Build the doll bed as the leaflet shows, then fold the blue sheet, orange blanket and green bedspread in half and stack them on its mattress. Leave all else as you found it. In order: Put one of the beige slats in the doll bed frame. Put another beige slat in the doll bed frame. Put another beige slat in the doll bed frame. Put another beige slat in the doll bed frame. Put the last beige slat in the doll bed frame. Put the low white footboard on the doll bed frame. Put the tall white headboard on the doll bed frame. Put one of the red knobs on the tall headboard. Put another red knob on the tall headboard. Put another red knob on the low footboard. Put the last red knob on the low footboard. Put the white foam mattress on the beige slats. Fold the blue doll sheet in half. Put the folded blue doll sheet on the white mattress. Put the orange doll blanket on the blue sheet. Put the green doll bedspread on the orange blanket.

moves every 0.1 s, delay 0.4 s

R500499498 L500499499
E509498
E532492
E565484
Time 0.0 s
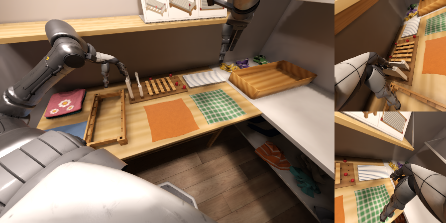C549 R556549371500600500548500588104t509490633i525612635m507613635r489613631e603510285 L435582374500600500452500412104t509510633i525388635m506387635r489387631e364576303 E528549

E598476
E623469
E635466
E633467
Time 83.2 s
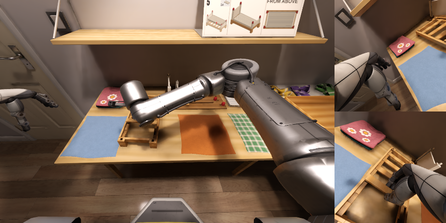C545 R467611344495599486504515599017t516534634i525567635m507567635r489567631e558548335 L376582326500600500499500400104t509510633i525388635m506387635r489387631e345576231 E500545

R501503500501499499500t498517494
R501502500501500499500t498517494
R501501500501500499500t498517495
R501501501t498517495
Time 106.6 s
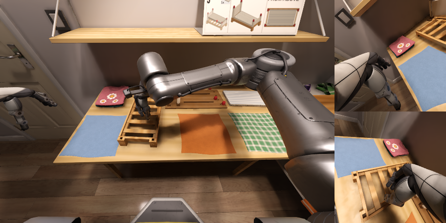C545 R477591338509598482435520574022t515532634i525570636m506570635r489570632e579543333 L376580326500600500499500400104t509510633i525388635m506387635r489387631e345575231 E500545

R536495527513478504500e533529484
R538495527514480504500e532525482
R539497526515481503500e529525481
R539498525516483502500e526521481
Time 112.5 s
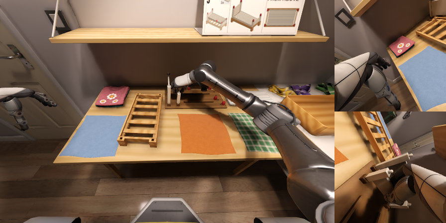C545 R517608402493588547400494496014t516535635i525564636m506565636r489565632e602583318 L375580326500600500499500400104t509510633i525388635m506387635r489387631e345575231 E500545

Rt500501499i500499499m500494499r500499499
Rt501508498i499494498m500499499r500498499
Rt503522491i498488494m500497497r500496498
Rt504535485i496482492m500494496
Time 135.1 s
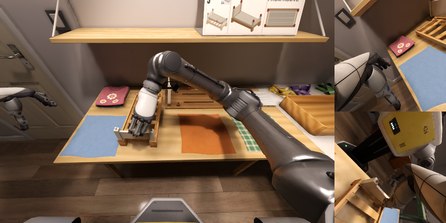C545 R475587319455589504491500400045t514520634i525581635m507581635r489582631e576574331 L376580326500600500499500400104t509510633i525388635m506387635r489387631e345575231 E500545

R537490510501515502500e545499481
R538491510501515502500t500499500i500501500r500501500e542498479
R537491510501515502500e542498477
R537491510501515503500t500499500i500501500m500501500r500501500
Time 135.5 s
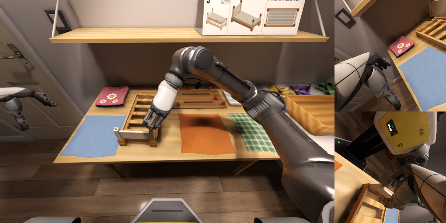C545 R491583324454587516468501405047t513520634i525582635m507582635r489583631e595573325 L376580326500600500499500400104t509510633i525388635m506387635r489387631e345575231 E500545

R537492511501515502500
R536495513501516502500
R536499515502516502500
R536502517502515501500
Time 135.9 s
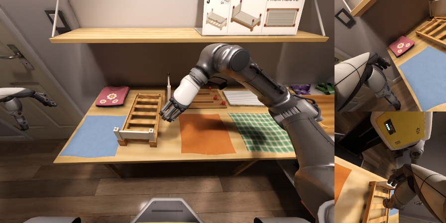C545 R507578329456585528447501415048t513519634i525583635m507583635r489584631e614572314 L375580326500600500499500400104t509510633i525388635m506387635r489387631e345575231 E500545

R535504518502515501500
R535506519503515501500
R535507520503516501500
R535507520503516501500
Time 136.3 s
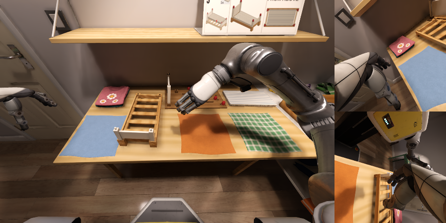C545 R523578336461583540428501430049t513518634i525584635m507584635r489584631e628571301 L375580327500600500499500400104t509510633i525388635m506387635r489387631e345575231 E500545

R535507520503516501500
R534507519503515501500
R534507519503515501500
R535506520503516501500
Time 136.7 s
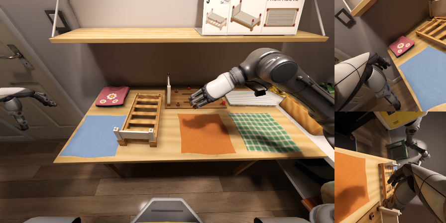C545 R539581346471581551414501449049t513518634i525584635m507584635r489584631e638571288 L375580327500600500499500400104t509510633i525388635m506387635r489387631e345575231 E500545

R534506520503516501500
R534506520503516500500
R532506519503515500500
R529506517503513501500
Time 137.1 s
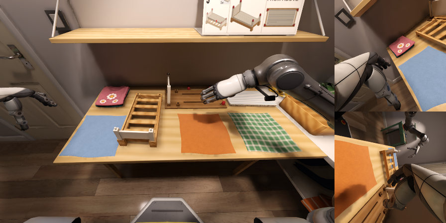C545 R555584355482578560404501471049t513518634i525584635m507584635r489584631e644571276 L375580327500600500499500400104t509510633i525388635m506387635r489387631e345575231 E500545

R522504513503510501500
R515502509502507500500
R507501504
hold
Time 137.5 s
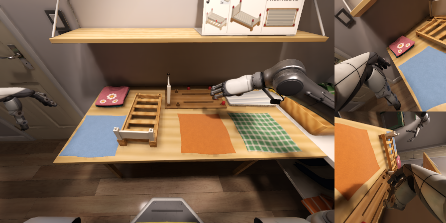C545 R569587364495576565400500493049t513518634i525584635m507584635r489584631e647572269 L375580327500600500499500400104t509510633i525388635m506387635r489387631e345575231 E500545

hold
hold
hold
hold
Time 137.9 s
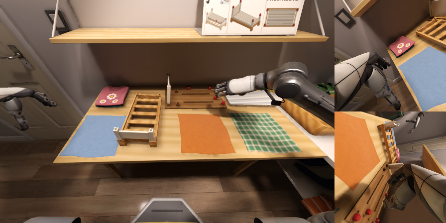C545 R573588367499575566400500499049t513518634i525584635m507584635r489584631e647572268 L375580327500600500499500400104t509510633i525388635m506387635r489387631e345575231 E500545

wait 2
L501499500
L504500503501501500500
R500500499 L507501506501502499500e500503507
L510502510502504498500e501505511
L513502514503505498500e501506513
R500499499 L517502517503505498500e501507517
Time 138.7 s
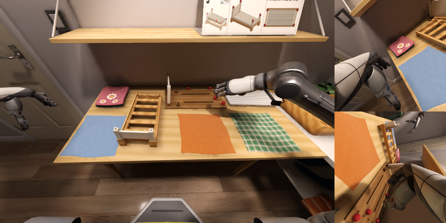C545 R573587367499575567400500499049t513518634i525584635m507584635r489584631e647572268 L376580327500600500498500400104t509510633i525388635m506387635r489387631e345575232 E500545

L521502520504506497500e503507523
L526502524505508496500e504508526
L531501526505510497500e503506527
L535500527506511497500e505506531
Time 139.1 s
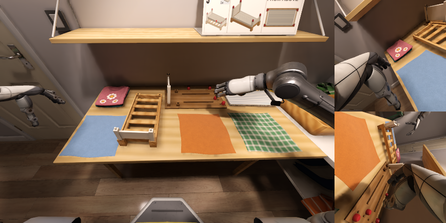C545 R573588367499575567400500499049t513518634i525584635m507584635r489584631e647572268 L382582334503600503492504400104t509510633i525388635m506387635r489387631e345577238 E500545

L540498529507511497500
L545497530507512497500
L549496529507513497500e510502540
L553494528508515498500e511499541
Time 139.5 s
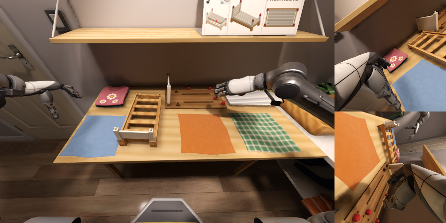C545 R573588367500575567400500499049t513518634i525584635m507584635r489584631e647572268 L395583345508599509478511403104t509510633i525388635m506387635r489387631e347579250 E500545

L557492526509515499500e512495541
L561490524509516499500e515491544
L563489521509516500500e517487545
L564489518509517501500e518483544
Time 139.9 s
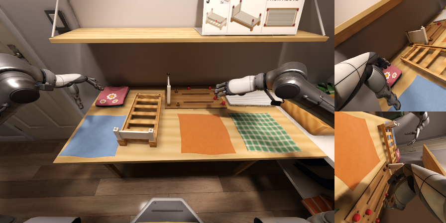C545 R573588367500575566400500499049t513518634i525584635m507584635r489584631e647572268 L417581359514598516460520411104t509510633i525388635m506387635r489387631e351579267 E500545

L564489514509517502500e519479542
L562489510509517503500e521476540
L560490506510516504500e522472537
L557491503510516505500e521467533
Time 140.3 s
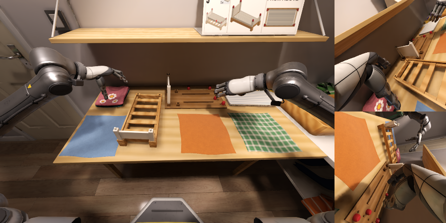C545 R573588367500575566400500499049t513518634i525584635m507584635r489584631e647572268 L444577369517596524439529426104t509510633i525388635m506387635r489387631e358572287 E500545

L552493500510516506500e521464529
L547494499509515507500e522461526
Re500498501 L542495498509514508500e523460523
L535496497509513508500e523459518
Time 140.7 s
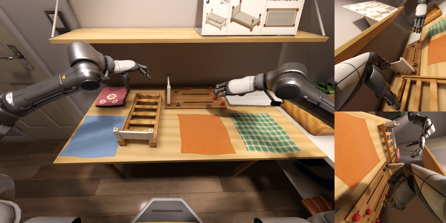C545 R573588366500575566400500499049t513518634i525584635m507584635r489584631e647572267 L470574373517593533421532448104t509510633i525388635m506387635r489387631e367559303 E500545

L529497497509512508500e522461514
L524498497509511509500e520461510
L518498498508510509500e521461507
L513498499507508508500e520463504
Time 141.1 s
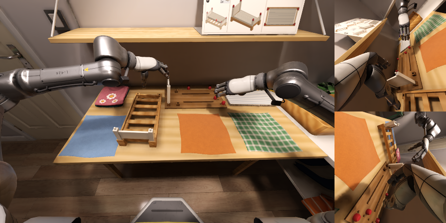C545 R573588366499575567400500499049t513518634i525584635m507584635r489584631e647571267 L488572373513590542409527470104t509510633i525388635m506387635r489387631e377541313 E500545

L509498500507507508500e517465501
L505497501507506508500e515468499
L502497501506505507500e513471497
L500497501505505506500e512474496
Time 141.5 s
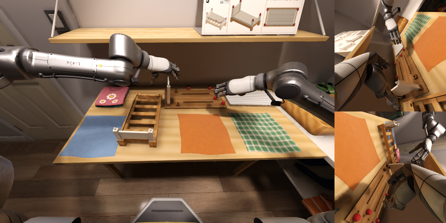C545 R573588366499575567400500499049t513518634i525584635m507584635r489584631e647571267 L497571373507585551402516487104t509510633i525388635m506387635r489387631e386524316 E500545

L499497502504504506500e511479497
L498496502504503505500e509483497
L497497501503502503500e507486497
L497497500502501502500
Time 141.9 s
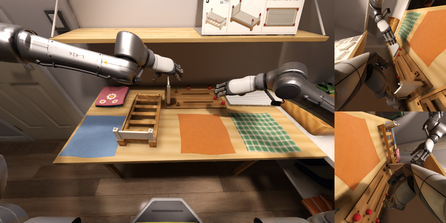C545 R573588366499575567400500499049t513518634i525584635m507584635r489584631e647571267 L499570374503581559400506496104t509510633i525388635m506387635r489387631e391511314 E500545

hold
L499499499500500501500
R499499499500501500500
hold
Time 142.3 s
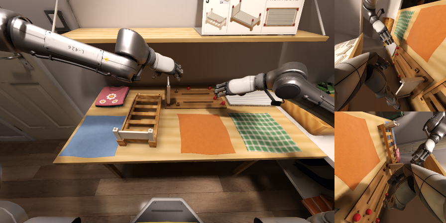C545 R573588366499575567400500499049t513518634i525584635m507584635r489584631e647571267 L498569375500578563400501500104t509510633i525388635m506387635r489387631e394505313 E500545

hold
hold
hold
hold
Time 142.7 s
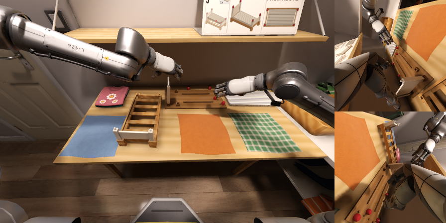C545 R573588366500575566400500500049t513518634i525584635m507584635r489584631e647572267 L498569375500578563400500500104t509510633i525388635m506387635r489387631e395504313 E500545

L498499498
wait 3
L499499500t500498501i500503501m500503500r500503500
L499500501t500493502i500504501m500502500
L500502503t500499500i500501500m500501500r500501500
L500503504i500500499m500501500r500501500
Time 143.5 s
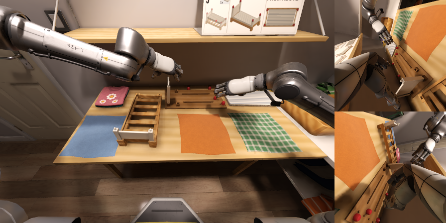C545 R573588366500575566400500500049t513518634i525584635m507584635r489584631e647572267 L498569375500578563400500500104t509510633i525388635m506387635r489387631e394504313 E500545

L500503503t500499499i500501499m500503500r500503500
L500502503501501500500t501495500i500505500m500505500r500505500
L500502504m500505500r500505500
L500502504t500491501i500507501
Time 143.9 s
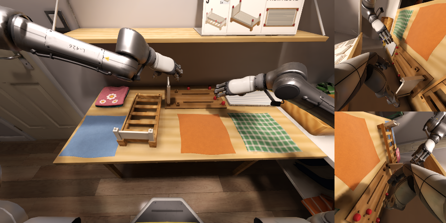C545 R573588366500575566400500500049t513518634i525584635m507584635r489584631e647572267 L498570377500578563400500500101t509507634i525390635m506389635r489389631e395505313 E500545

L500502503t500499500i500501500m500501500r500501500
L500502503t500501500m500501500
L500502504
L499502504
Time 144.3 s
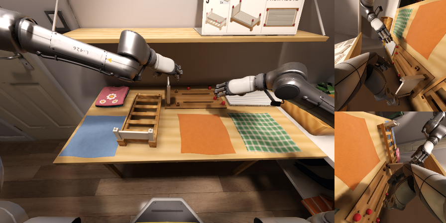C545 R573588366500575566400500500049t513518634i525584635m507584635r489584631e647572267 L498571379500578563400500501090t510501634i525396635m506395635r489395631e396506315 E500545

L500502503500501500500t500499500i500502500m500501500r500502500
L500502503t501496500i500506500m500505500r500505500
L500502503r500505500
L500503503t501496500m500505500r500505500
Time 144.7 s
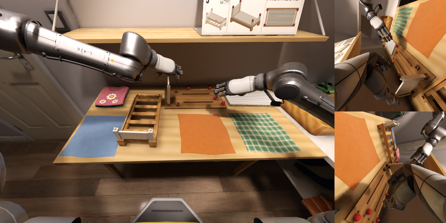C545 R573588366500575566400500500049t513518634i525584635m507584635r489584631e647572267 L499572381500578563400500501090t510502634i525396635m506396635r489395631e397507316 E500545

L500502504t500497500i500503500m500501500
L500502504t500487501i500508501m500504500
L500502503t500499500i500500501m500501500
L500502503i500498500
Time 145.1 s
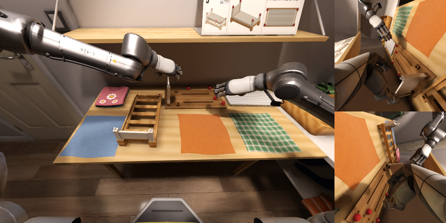C545 R573588366500575566400500500049t513518634i525584635m507584635r489584631e647572267 L499574383501578563400499502081t511498634i525401635m506400635r489400631e398508317 E500545

L500502504500501500500
L500502504
L500502503t500499500i500501500m500503500r500503500
L499502503t501496500i500504500m500505500r500505500
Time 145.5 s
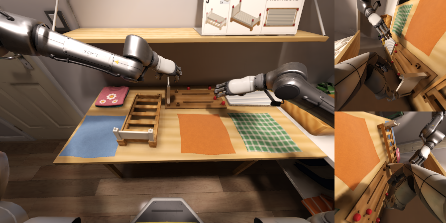C545 R573588366500575566400500500049t513518634i525584635m507584635r489584631e647572267 L500575385501578563400499502074t511493634i525403636m506402635r489401631e399509318 E500545

L499502504i500505500m500505500r500505500
L500502504t501496500i500504500
L500502503t500494500i500503500m500502500r500502500
L500503503t500501500i500500499m500501500r500501500
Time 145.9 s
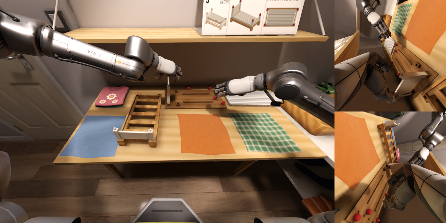C545 R573588366500575566400500500049t513518634i525584635m507584635r489584631e647572267 L500577387501578563400499503074t511494634i525404636m506405635r489404631e400509318 E500545

L500503503500501499500t500498500i500502500m500501500
L500502503t500501500i501500500
L500502503i500500501
L500502503i500501500m500501500r500501500
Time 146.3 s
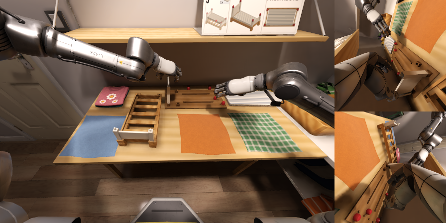C545 R573588366500575566400500500049t513518634i525584635m507584635r489584631e647572267 L500578389501578563400499503065t512489634i525408635m506408635r489407631e401510320 E500545

L500502503t501496500i500505500m500504500r500505500
L499502504t500493500i500504500m500502500
L499503503t500500499i500501500r500501500
L500503503t500499500i500501500m500502500r500501500
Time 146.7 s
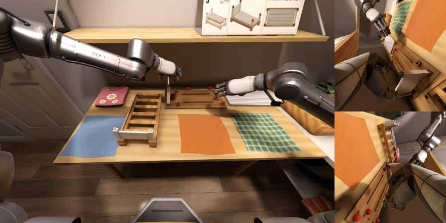C545 R573588366500575566400500500049t513518634i525584635m507584635r489584631e647572267 L501579391502578563400500503065t512490634i525408636m506408635r489407631e402511320 E500545

L500503503m500501500
L500503503m500502500
L499503503500501500500
L499503502t500498500i500502500m500502500r500502500
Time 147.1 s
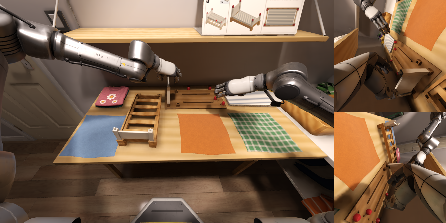C545 R573588366500575566400500500049t513518634i525584635m507584635r489584631e647572267 L501581393502578563400500504060t512487634i525411636m506411635r489411631e403513321 E500545

L500503502t500494500i500503500r500503500
L499504502t500500499i500501500r500501500
L499504502t500499500i500501500r500501500
L499504502m500501500
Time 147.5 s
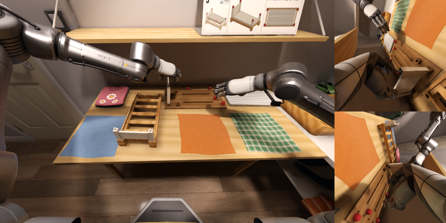C545 R573588366500575566400500500049t513518634i525584635m507584635r489584631e647572267 L501583395503578563400500504057t513486634i525413636m506413635r489412631e404513322 E500545

L499503502i500501500m500502500r500501500
L499503502t500498500i500503500m500502500r500502500
L499504502t500498500i500502500m500501500r500503500
L499504502t501486498i499508499m500504499
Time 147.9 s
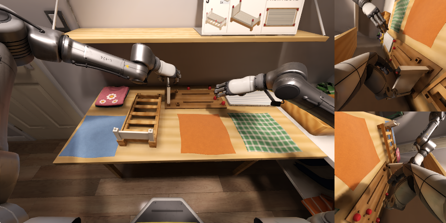C545 R573588366500575566400500500049t513518634i525584635m507584635r489584631e647572267 L502585396503578562400500504053t513484634i525415636m506414635r489414631e405515323 E500545

L499504502t500499500i500502500m500502500
L500504502t500493499i500505499m500503499
L500504502t499505501i500497501m500500501
L499504501t500500501i500501500m500502500r500503500
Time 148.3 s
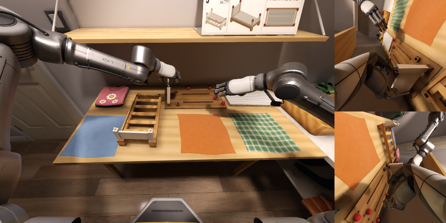C545 R573588366500575566400500500049t513518634i525584635m507584635r489584631e647572267 L501587398503578563400500504047t514480634i525418635m506416635r489417631e405517324 E500545

L499503502t500498500i500502500m500501500
L499503502t500499500i500501500r500501500
L499504502m500502500r500501500
L499504502t500502500i500499500
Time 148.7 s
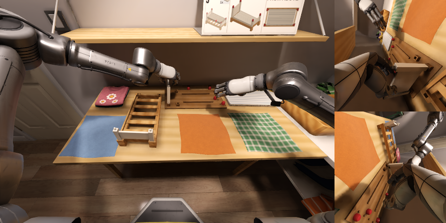C545 R573588366500575566400500500049t513518634i525584635m507584635r489584631e647572267 L502589399503578562400500504043t514478634i525420636m506418635r489418631e406519325 E500545

L499504501t500501500i500501500m500499500
L499504501t500498500i500502500m500502500r500503500
L499504502t500495500i500503500m500501500
L499504502t501484497i499508498m500505499
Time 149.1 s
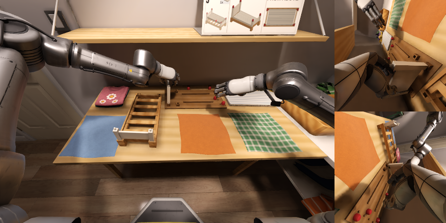C545 R573588366500575566400500500049t513518634i525584635m507584635r489584631e647572267 L502591400503578563400500504040t514477634i525421636m506421635r489420631e406520326 E500545

L499504502t500500501i500501500m500502500
L499504502t499504500
L499504502t499506501m500498501r500501500
L499504502t500502500i500499500m500501500
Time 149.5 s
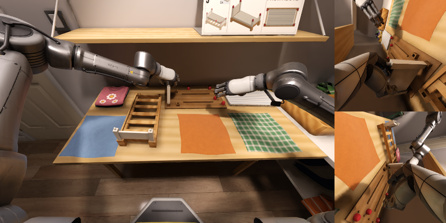C545 R573588366500575566400500500049t513518634i525584635m507584635r489584631e647572267 L502593402503578562400500504032t515472634i525425635m506422635r489422631e407522326 E500545

L499503501
L500501500
hold
hold
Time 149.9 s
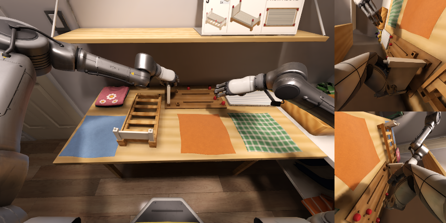C545 R573588366500575566400500500049t513518634i525584635m507584635r489584631e647572267 L502595403503578562400500504034t515474634i525424635m506423635r489423631e408524327 E500545

L499499499m501499500
L499500500r500502500
L499502501t500493499i500503500m500501500r500504500
L499503501t500499500i500501500m500501500r500501500
L499502501t500497500i500504500m500504500r500502500
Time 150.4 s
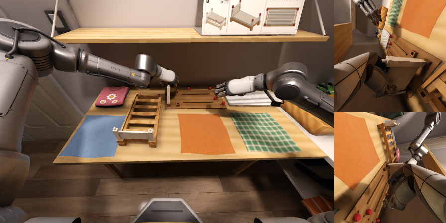C545 R573588366500575566400500500049t513518634i525584635m507584635r489584631e647572267 L502596403503578563400500504034t515474634i525424635m506424635r489424631e408524327 E500545

Lt500492498i500504499m500502499
Lt502479494i499511497m500506498
Lt500500501i500501501m500501501r500502500
Lt499508502i501501501m500502501r500505500
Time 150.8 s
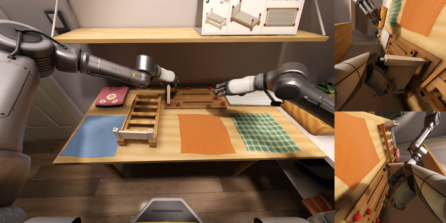C545 R573588366500575566400500500049t513518634i525584635m507584635r489584631e647572267 L502597404503578563400500504029t515471634i525426635m507425635r489426631e408525328 E500545

Li501494501m500502501
Li500497500m500505500r500505500
Lr500505500
Lm500504500r500505500
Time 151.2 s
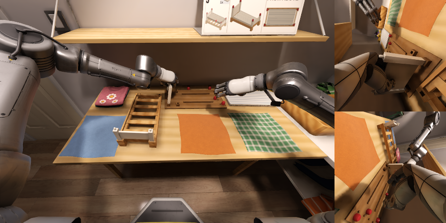C545 R573588366500575566400500500049t513518634i525584635m507584635r489584631e647572267 L502597404503578563400500504019t516465633i525431635m507429635r489429631e408525328 E500545

Li500499500m500505500r500505500
Lr499505500
Lm500505500r499505500
Lm500505500r500505500
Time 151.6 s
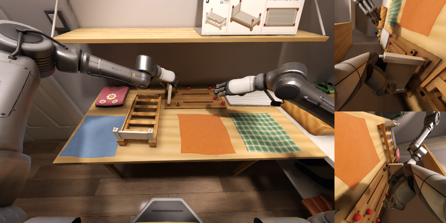C545 R573588366500575566400500500049t513518634i525584635m507584635r489584631e647572267 L502597404503578563400500504024t515471634i525428635m507434635r489435631e408525328 E500545

Li500499500m500505500r500505500
Lm500505500
Lt500495500i500502500m500501500r500496500
Lt502483496i499508498m500503498
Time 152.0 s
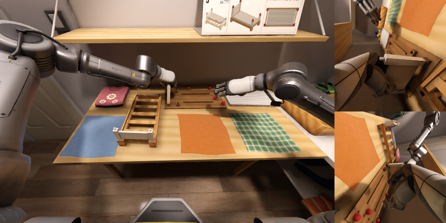C545 R573588366500575566400500500049t513518634i525584635m507584635r489584631e647572267 L502597404503578563400500504022t515471634i525427635m507439635r488441631e408525328 E500545

Lt501497500i500502500m500502500r500501500
Lt500501501i500503501
Lm499500500
Li500504501m500499500
